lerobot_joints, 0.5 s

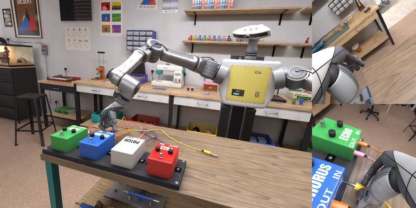R joints 93 77 -120 67 -89 56 -66, 669 -598 41, 29 19 -94, -11 -97 -23, 0, tips 18 39 122, 19 61 124, 7 49 67, -11 47 60. L joints 45 77 -8 128 76 -99 51, 559 376 287, 0 0 -100, -100 0 0, 104, tips 9 10 133, 25 -112 135, 6 -113 135, -11 -113 131. Torso joints 664. Base. Camera 1285 -189 382, -92 -30 -26, -32 95 5
{"right_j1.pos": 92.7, "right_j2.pos": 77.2, "right_j3.pos": -120.0, "right_j4.pos": 67.3, "right_j5.pos": -88.5, "right_j6.pos": 56.3, "right_j7.pos": -65.6, "right_grip.pos": 0, "right_thumb_x.pos": 17.8, "right_thumb_y.pos": 39.1, "right_thumb_z.pos": 122.5, "right_index_x.pos": 19.3, "right_index_y.pos": 61.4, "right_index_z.pos": 123.8, "right_middle_x.pos": 7.2, "right_middle_y.pos": 49.3, "right_middle_z.pos": 67.0, "right_ring_x.pos": -10.9, "right_ring_y.pos": 47.4, "right_ring_z.pos": 59.5, "left_j1.pos": 44.9, "left_j2.pos": 76.5, "left_j3.pos": -8.1, "left_j4.pos": 127.5, "left_j5.pos": 75.6, "left_j6.pos": -99.1, "left_j7.pos": 50.6, "left_grip.pos": 100, "left_thumb_x.pos": 8.8, "left_thumb_y.pos": 9.9, "left_thumb_z.pos": 133.1, "left_index_x.pos": 24.9, "left_index_y.pos": -112.5, "left_index_z.pos": 134.8, "left_middle_x.pos": 6.5, "left_middle_y.pos": -112.6, "left_middle_z.pos": 135.3, "left_ring_x.pos": -11.4, "left_ring_y.pos": -113.3, "left_ring_z.pos": 131.3, "t1.pos": 664.0, "forward.pos": 0.0, "left.pos": 0.0, "turn_left.pos": 0.0}

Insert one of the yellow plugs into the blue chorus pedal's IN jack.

{"right_j1.pos": 91.9, "right_j2.pos": 75.4, "right_j3.pos": -119.3, "right_j4.pos": 64.3, "right_j5.pos": -87.2, "right_j6.pos": 56.7, "right_j7.pos": -66.7, "right_grip.pos": 0, "right_thumb_x.pos": 18.8, "right_thumb_y.pos": 56.1, "right_thumb_z.pos": 114.5, "right_index_x.pos": 21.7, "right_index_y.pos": 47.0, "right_index_z.pos": 116.0, "right_middle_x.pos": 7.3, "right_middle_y.pos": 49.3, "right_middle_z.pos": 66.3, "right_ring_x.pos": -10.9, "right_ring_y.pos": 47.3, "right_ring_z.pos": 59.6, "left_j1.pos": 45.0, "left_j2.pos": 76.5, "left_j3.pos": -8.1, "left_j4.pos": 127.5, "left_j5.pos": 75.5, "left_j6.pos": -99.1, "left_j7.pos": 50.6, "left_grip.pos": 100, "left_thumb_x.pos": 8.8, "left_thumb_y.pos": 9.9, "left_thumb_z.pos": 133.1, "left_index_x.pos": 24.9, "left_index_y.pos": -112.5, "left_index_z.pos": 134.8, "left_middle_x.pos": 6.5, "left_middle_y.pos": -112.6, "left_middle_z.pos": 135.3, "left_ring_x.pos": -11.4, "left_ring_y.pos": -113.3, "left_ring_z.pos": 131.3, "t1.pos": 664.0, "forward.pos": -0.1, "left.pos": 0.0, "turn_left.pos": 0.0}
